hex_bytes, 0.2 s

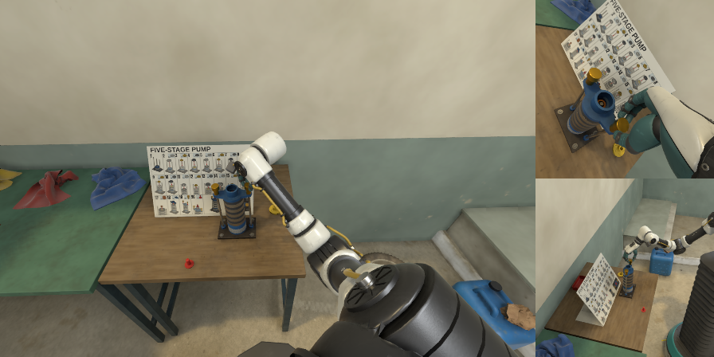R -68 513 562, 1 100 0, -57 0 82, 20, tips 16 29 124, 23 64 125, 6 64 125, -10 41 57, -21 41 52. Base. Head -42 41. Camera 756, 0 65 76, 100 0 0

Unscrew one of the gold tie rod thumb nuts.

7FF7F97FE8148072FAF3F8008008008008008008008008007F480B7F4800800800800800800800800
